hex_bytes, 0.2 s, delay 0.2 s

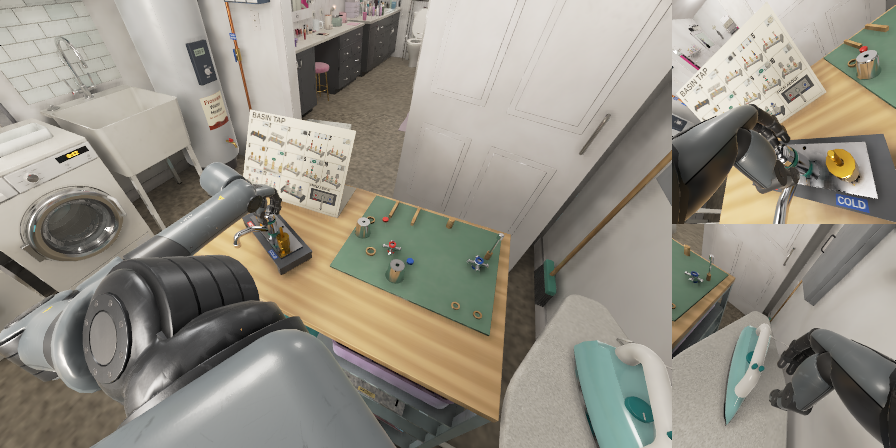R 525 438 9, 0 100 0, 69 0 73, 34, tips 17 21 123, 26 72 125, 6 72 125, -15 72 121. L -197 543 576, 1 100 1, -34 2 -94, 40, tips 17 -19 123, 26 -74 124, 6 -75 124, -13 -40 65. Base. Head 54 45. Camera 1546, 0 71 71, 100 0 0

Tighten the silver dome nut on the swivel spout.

800800800800800800A3E8008008008008008008008008008008008007FD7EC80480A7ED2CD969800800800800800800800800800800800800800800800800800
